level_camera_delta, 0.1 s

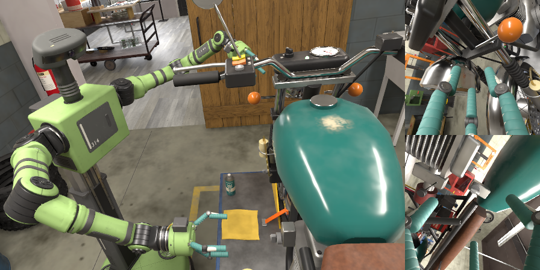R -22 622 449, 99 4 -10, 10 -43 90, 102. L 159 414 1028, 52 38 -77, -83 44 -34, 42. Camera 1714, -8 55 83, 99 14 0

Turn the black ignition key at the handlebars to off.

R500500500500500500500 L518443463499509498500
